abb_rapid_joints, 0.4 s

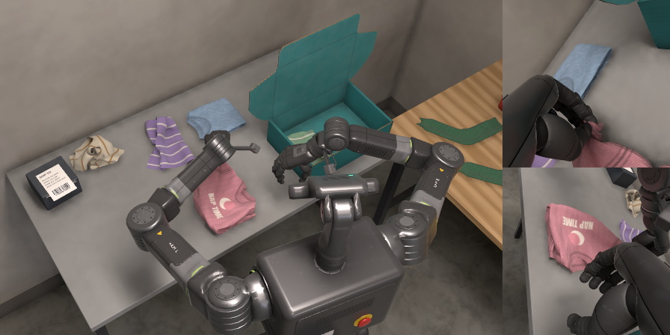R joints 70 54 -65 119 84 -66 -4, 407 -125 139, 0 -1 -100, 41 91 -1, 42, tips 15 18 125, 21 75 126, 4 75 125, -13 75 122, -28 78 109. L joints 77 21 -81 82 44 -60 49, 608 12 77, 9 -3 -100, -94 33 -10, 0, tips 12 -50 119, 21 -58 126, 3 -58 125, -13 -51 122, -27 -53 109. Torso joints 286. Base. Camera -474 423 1560, 54 -26 -80, -38 -92 3
T_ROB_R: MoveAbsJ [70.1,53.5,-64.5,119.3,84.2,-65.9,-4.1], vmax, fine, tool0;
T_ROB_R: g_MoveTo 41.6;
T_ROB_R: Set_thumb [15.0,18.4,124.6];
T_ROB_R: Set_index [20.9,75.3,125.5];
T_ROB_R: Set_middle [4.0,74.7,125.0];
T_ROB_R: Set_ring [-12.5,75.4,121.6];
T_ROB_R: Set_little [-27.7,77.8,109.3];
T_ROB_L: MoveAbsJ [76.8,20.6,-81.3,81.5,44.2,-59.5,48.8], vmax, fine, tool0;
T_ROB_L: g_MoveTo 0.0;
T_ROB_L: Set_thumb [12.4,-49.9,118.7];
T_ROB_L: Set_index [20.9,-57.6,125.5];
T_ROB_L: Set_middle [3.1,-58.0,125.4];
T_ROB_L: Set_ring [-12.6,-50.9,122.0];
T_ROB_L: Set_little [-27.2,-53.2,109.4];
Set_torso [285.9];
Set_base [0.0,0.0,0.0];

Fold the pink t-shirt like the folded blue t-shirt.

T_ROB_R: MoveAbsJ [68.7,46.1,-67.1,114.6,82.2,-65.0,-8.9], vmax, fine, tool0;
T_ROB_R: g_MoveTo 41.7;
T_ROB_R: Set_thumb [15.2,18.2,124.6];
T_ROB_R: Set_middle [4.0,74.8,125.0];
T_ROB_R: Set_little [-27.7,78.0,109.3];
T_ROB_L: MoveAbsJ [77.2,21.4,-80.4,73.5,55.9,-48.8,28.3], vmax, fine, tool0;
T_ROB_L: Set_thumb [20.5,-77.7,99.7];
T_ROB_L: Set_index [19.6,-31.6,112.5];
T_ROB_L: Set_middle [4.7,-43.6,118.4];
T_ROB_L: Set_ring [-12.6,-50.8,121.9];
T_ROB_L: Set_little [-27.1,-53.2,109.4];
Set_base [0.0,-0.1,0.0];
